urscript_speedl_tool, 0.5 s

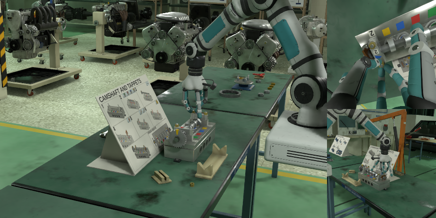R 141 542 1828, 0 100 0, -99 0 14, 9, tips 0 -12 146, 97 -32 142, 8 11 146, -7 10 146, -93 -31 144. Base. Camera 674, 1 29 96, 100 -3 0

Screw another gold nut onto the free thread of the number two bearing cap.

speedl(in_tool([0.001, 0.000, 0.000, -0.01, 0.00, 1.95]), a=5)
rq_move(255)
set_thumb([0.000, 0.000, 0.000])
set_index([0.000, 0.000, 0.000])
set_middle([0.000, 0.000, 0.000])
set_ring([0.000, 0.000, 0.000])
set_little([0.000, 0.000, 0.000])
set_base([0.000, 0.000, 0.000])
